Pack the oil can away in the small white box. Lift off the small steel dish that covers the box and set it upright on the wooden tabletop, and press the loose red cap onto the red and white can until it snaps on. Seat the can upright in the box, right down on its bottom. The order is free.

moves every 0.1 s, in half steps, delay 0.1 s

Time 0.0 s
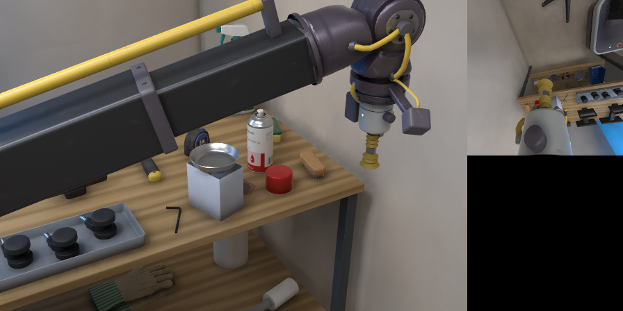C530 R542600415500600500412500453040e519558408

hold
R496504510
R488510524500504500500
R479518546500506500500
R469526566500510500500
R461534584500512500500
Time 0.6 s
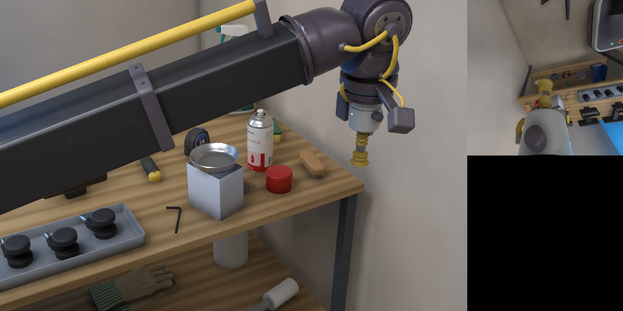C530 R539602421500600500410500456040e517560413

R457538590500512500500
R457540592500512500500
R455540595500514500500
R457540594500514500500
R457538594502512500500
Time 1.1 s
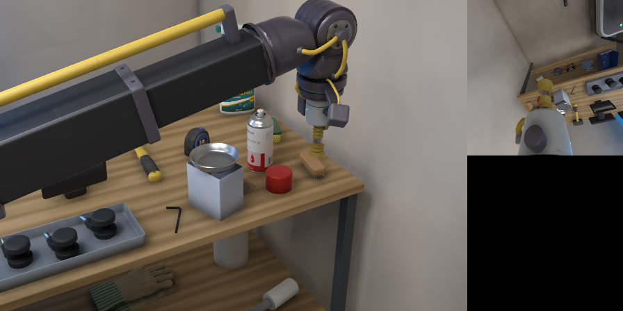C530 R528612445500600499406500467040e507568433

R457538594502512500500
R457538592500512500500
R455540593500514500500
R455538595500514500500
R457538594502512500500
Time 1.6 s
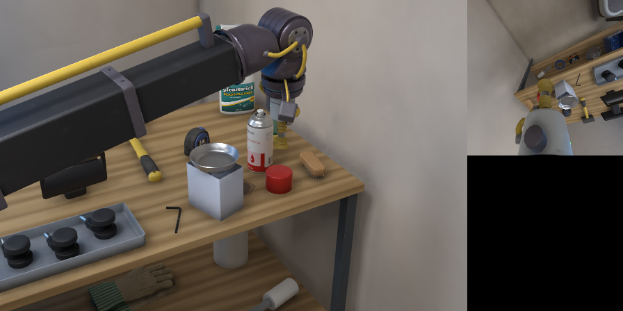C530 R517623470500600500402500478040e497577454

R457540594502512500500
R457540594500514500500
R455538595500514500500
R457538594500512502500
R457538592500512500500
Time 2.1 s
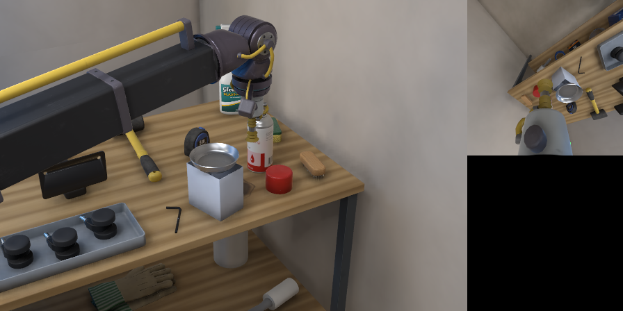C530 R506633495500600500401500490040e488586476

R457538592500512500500
R455540593502512500500
R457540592502514500500
R457540594500514500500
R459546588500512500500
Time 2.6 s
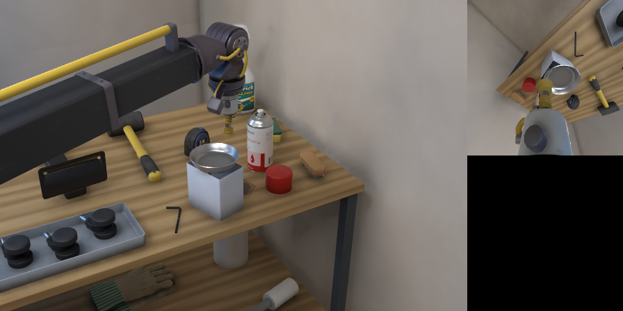C530 R495643519500600500400500501040e479595498

R463552582500512500500
R471554560502510500500
R482550536500508500500
R492538516500506500500
R498526506
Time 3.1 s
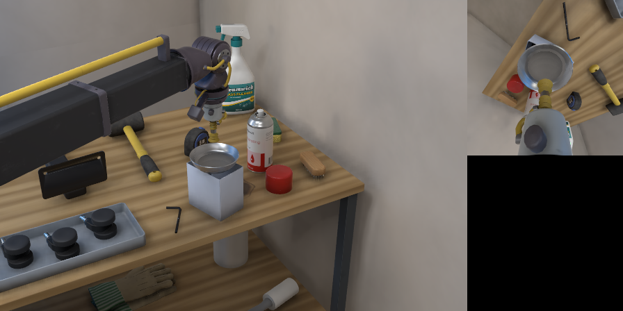C530 R487656535500600500401501510040e472607515

R500512500
hold
R500500500
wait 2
R500516498500500500460
R502534498
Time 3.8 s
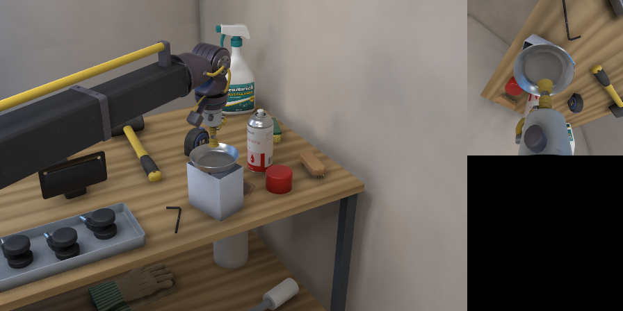C530 R487659535500600500401500511040e472610516

R502546498
R500548498
R500536500
R500524500
R500512500
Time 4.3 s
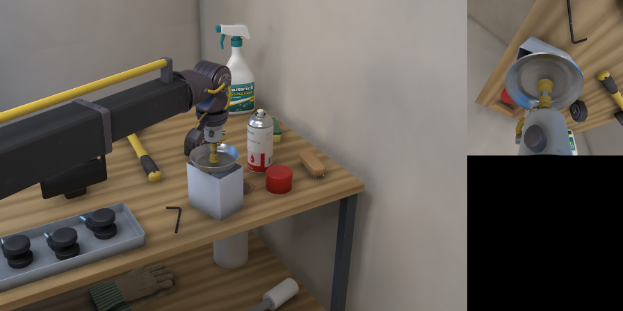C530 R488669535500600500401500511000e472619515

hold
hold
R500492500
R500478500
R500466500
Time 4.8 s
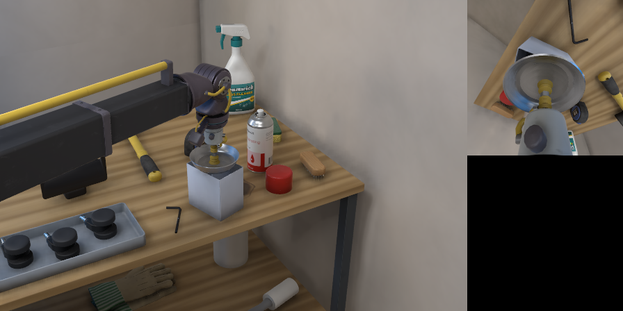C530 R488669535500600500401500511000e472619515

R500462500
R500470500
R500480500
hold
R500498500
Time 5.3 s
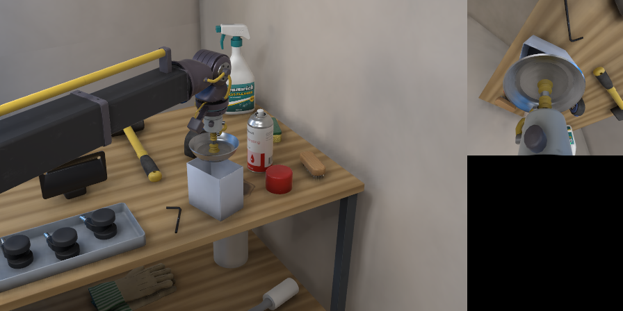C530 R488662535500600500401500511000e472613515

hold
hold
R494500516
R486500534
R477500560
R471500580
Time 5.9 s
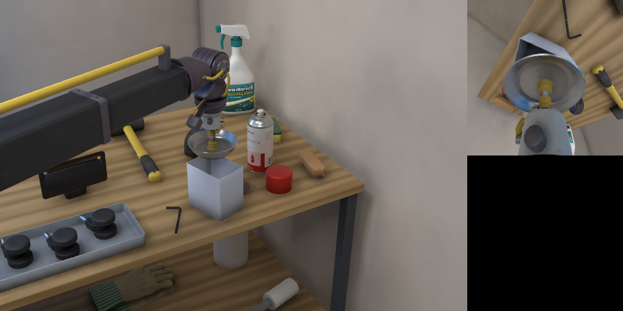C530 R486662538500600500401500511000e471612518

R465506594
R465518594
R467540588
R471560576
R481582554
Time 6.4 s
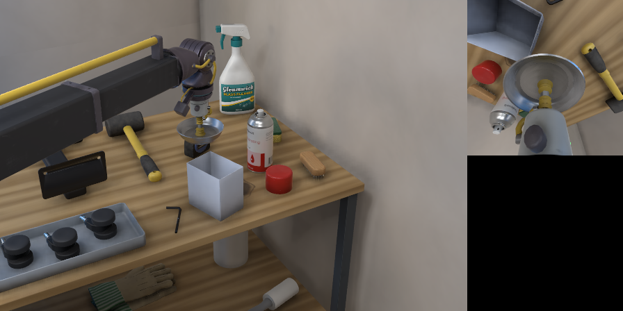C530 R478666560500600499401501511000e465616540

R486596534
R494598516
R498592506
R500570500
R500548498
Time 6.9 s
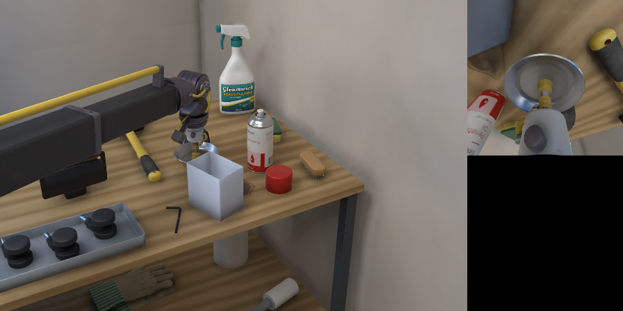C530 R475689569500600500401500511000e462637548

R500530498
R502520500
R500510500
R500504500
hold
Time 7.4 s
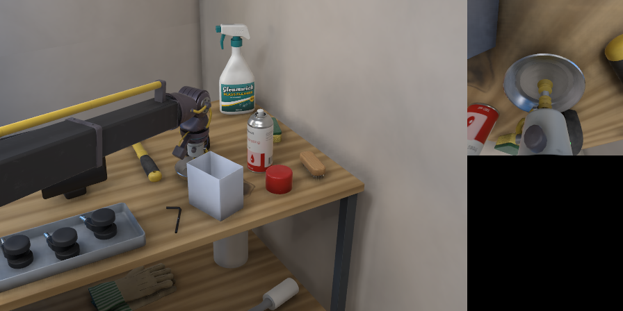C530 R475697569500600500401500511000e462644548

hold
R500504500500500500530
hold
hold
hold
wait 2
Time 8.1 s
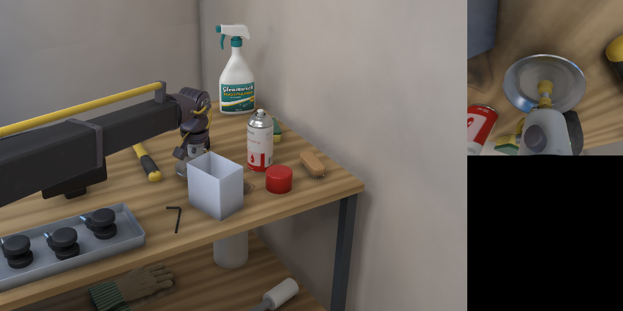C530 R475697569500600500401500511040e462645548

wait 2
R500482500
R500462500
R504432500
R510410498
R526400492
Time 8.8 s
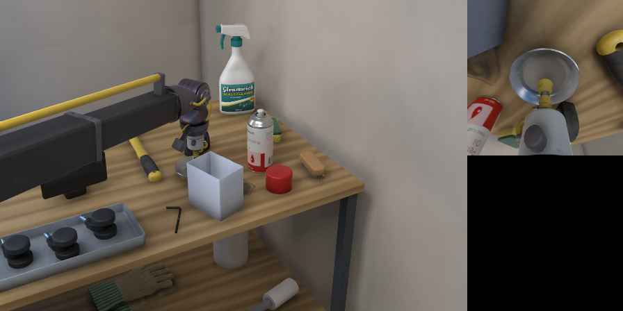C530 R475690569500600500401500511040e462638548

R546404485
R570426479
R590448473
R602472469
R608490469
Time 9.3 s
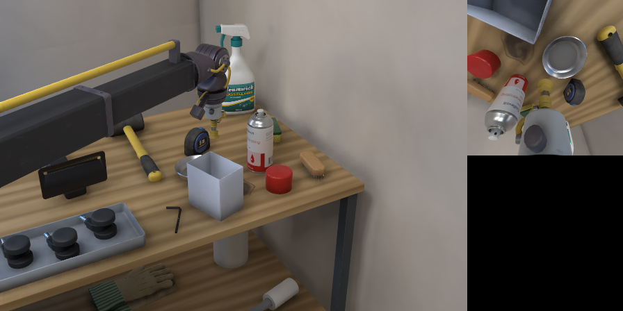C530 R489669564500600500401500511040e475619544

R610502469
R608510467
R598524469
R588540473
R560550483
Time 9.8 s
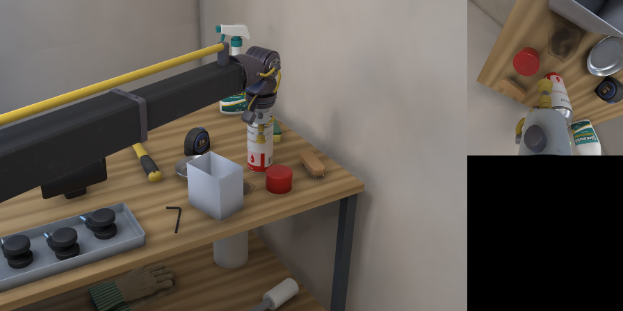C530 R517669556500600500401500511040e500620537

R532550492
R510534496
R502520498
R498510500
hold
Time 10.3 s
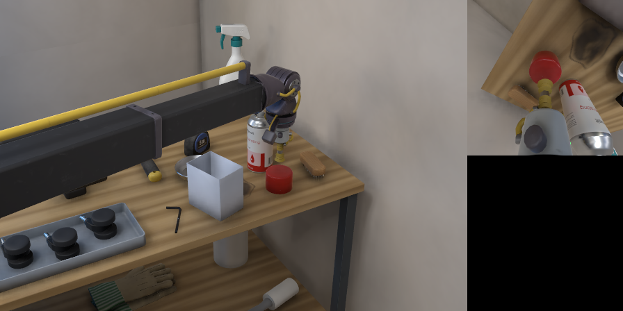C530 R525680553500600500401500511040e508629535

hold
R500498500
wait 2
R500512500500500500460
R500524498
R500530498
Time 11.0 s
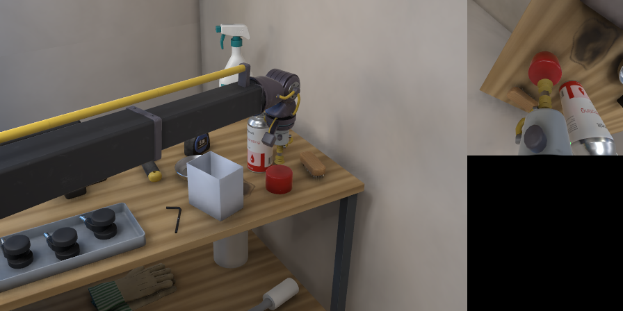C530 R525682554500600500401500511040e508630535

R500526500
R500520500
R500516500
R500510500
hold
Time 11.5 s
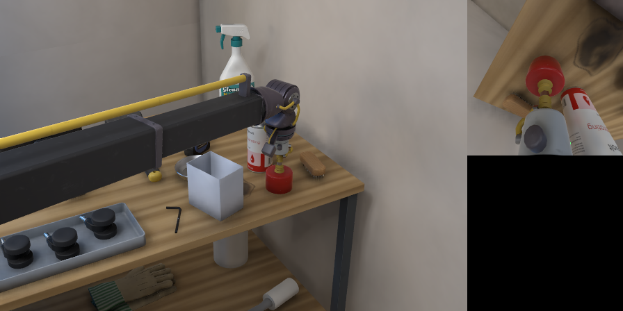C530 R525687553500600500401500511000e508635535

hold
R500486500
R500466500
R500436500
R500414500
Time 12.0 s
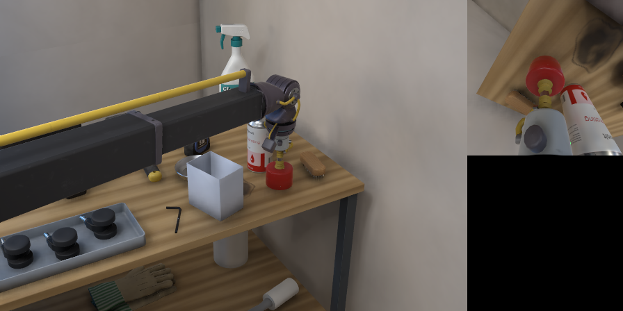C530 R525683553500600500401500511000e508633535

R500398500
R498396502
R496394508
R492396516
R484406536
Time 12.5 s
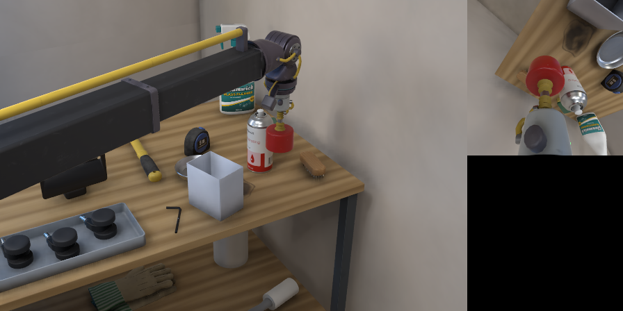C530 R525656554500600500401501511000e508610536

R475422556
R467452576
R463482582
R469498570
R477502550
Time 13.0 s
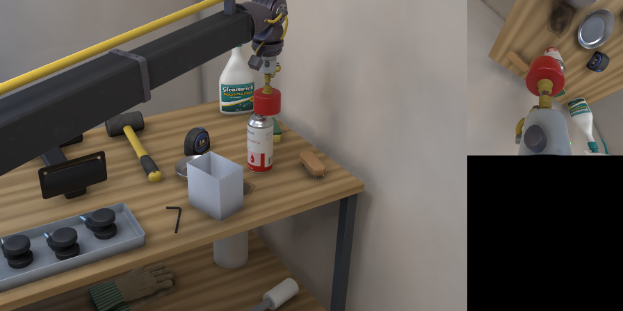C530 R517643571500600500401501511000e502596550

R486504530
R492504518
hold
hold
hold
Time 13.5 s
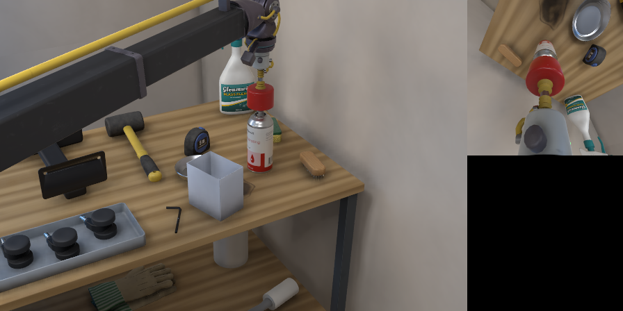C530 R515643577500600500401500511000e499596557

R500518500
R500536500
R500548500
R500546500
R500536500
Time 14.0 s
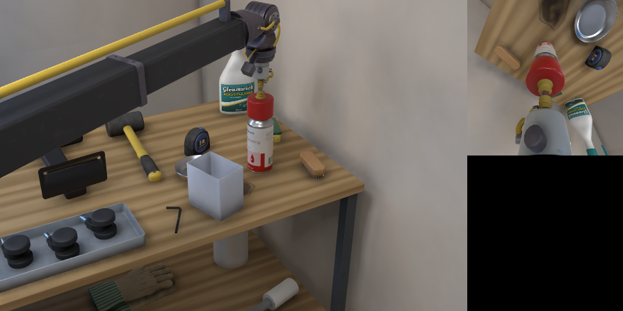C530 R515651577500600500401500511000e499602557

R500526500
R500524500
R500528500
R500536500
R500540500
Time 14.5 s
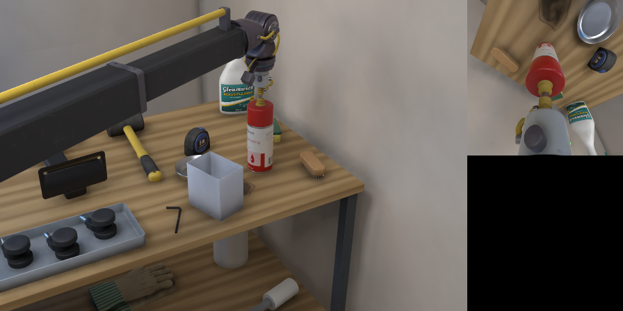C530 R515655577501600500401501511000e499607557

R500534500
hold
R500528500
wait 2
R500514500
R500500500
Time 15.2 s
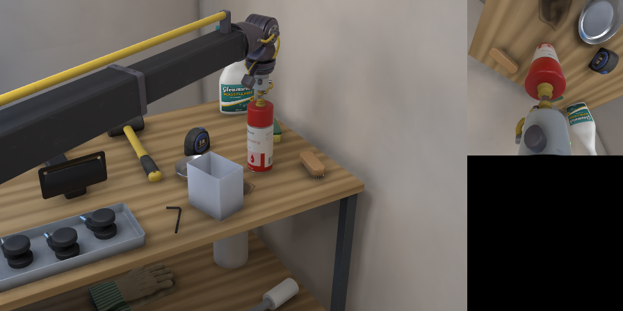C530 R515657577501600500401501511000e500609557

R500490500
R500474500
R498446500
R498422498
R494402490
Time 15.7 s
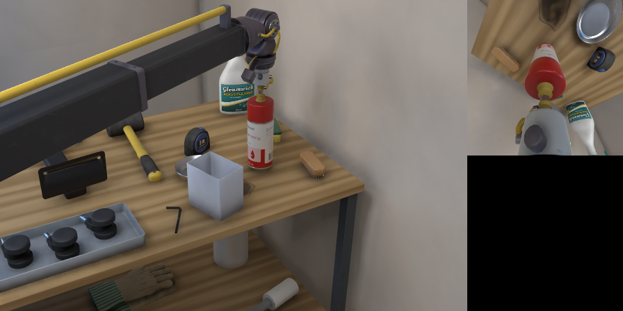C530 R515652577500600500401500511000e499604557

R488392478
R474400458
R459418436
R447444417
R441470407
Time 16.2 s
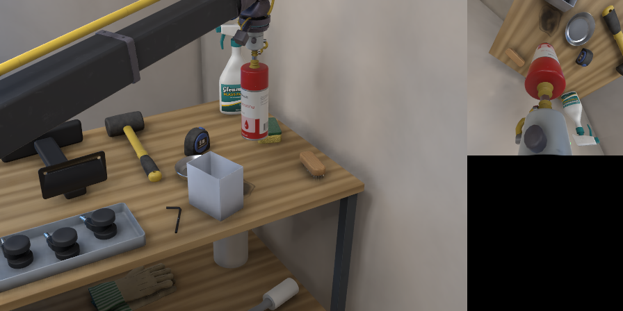C530 R510628569500600500401500511000e494582549

R439488403
R439496403
R441500407
R447502417
R461502436
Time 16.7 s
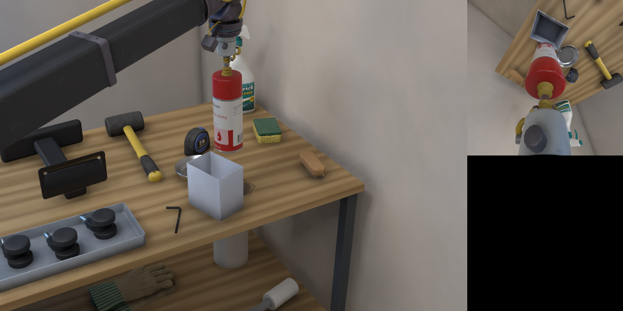C530 R494624545501600500401501511000e478579525

R476500458
R488500480
R494502490
hold
hold
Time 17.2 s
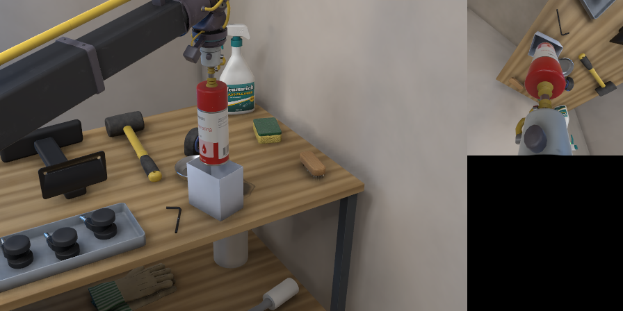C530 R487625534500600500401500511000e472580515

hold
hold
R500508500
R500518500
R500526502
R500530500
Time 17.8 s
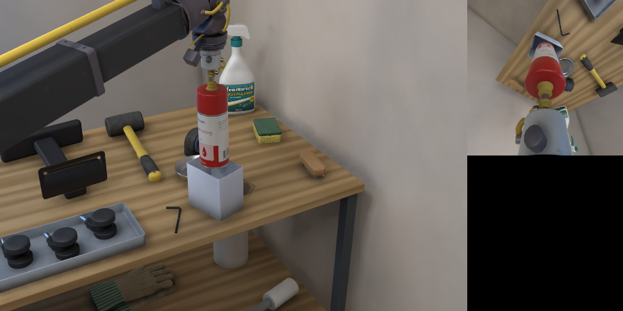C530 R488627534500600500401500511000e472582515

R500544500
R500560500
R500576500
R500582500
R500574500
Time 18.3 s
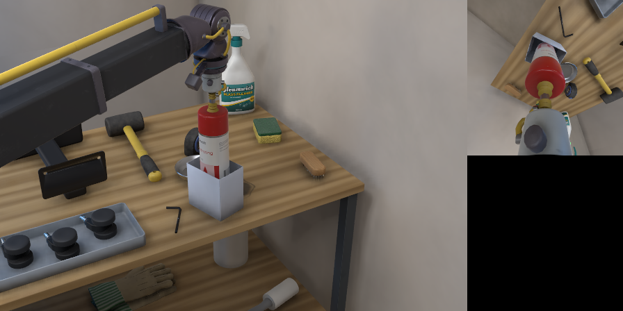C530 R488641535500600500401500511000e472594515

R500556500
R498536498
R498520498
R500510500
hold
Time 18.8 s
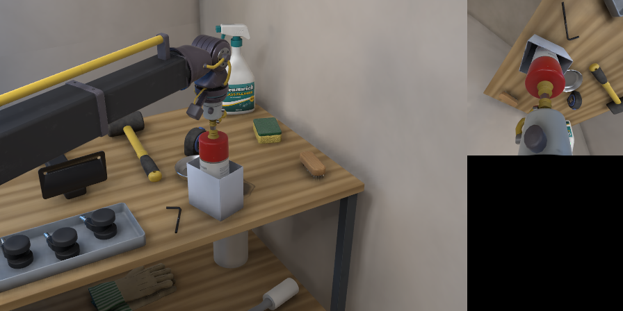C530 R488655534500600500401500511000e472606515

hold
R500504500500500500530
hold
hold
hold
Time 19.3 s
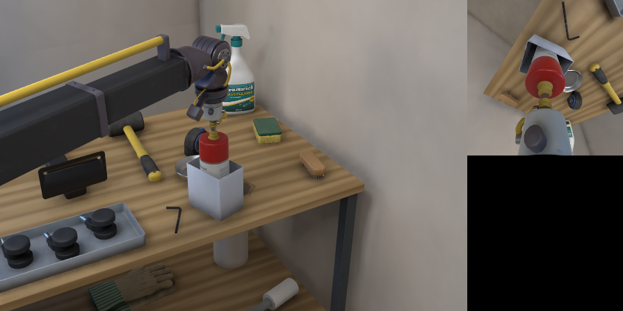C530 R488655534500600500401500511000e472606515

hold
hold
R500492500
R500474500
R500450500
R500424500
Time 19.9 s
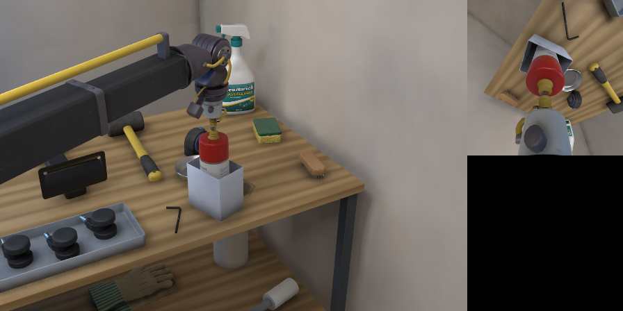C530 R488653534500600500401500511040e472604515

R500416500
R500430500
R500456500
R500480500
hold
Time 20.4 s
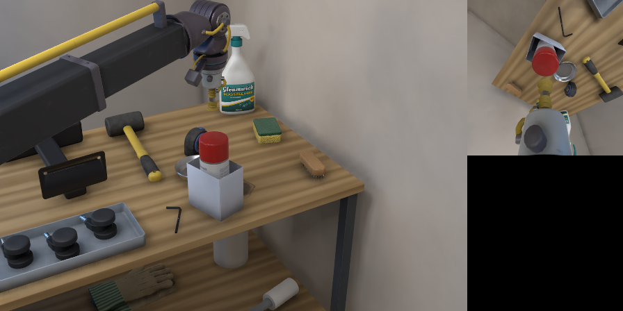C530 R488636534500600500401500511040e472589515

hold
hold
hold
hold
hold
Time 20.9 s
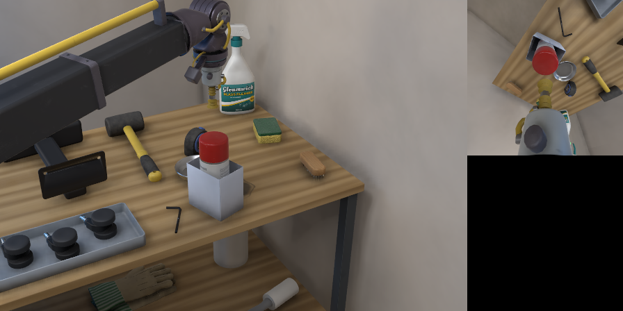C530 R488635534500600500401500511040e472589515

hold
hold
hold
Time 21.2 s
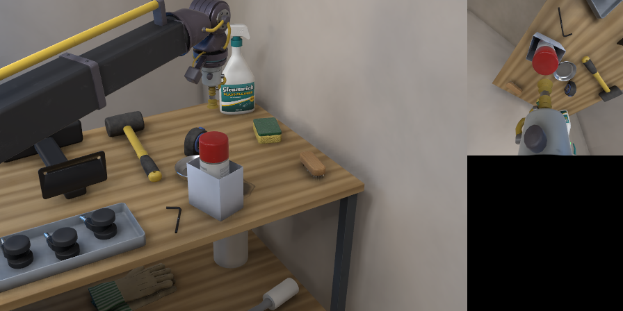C530 R488635534500600500401500511040e472589515

hold
hold
hold
hold
hold
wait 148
done
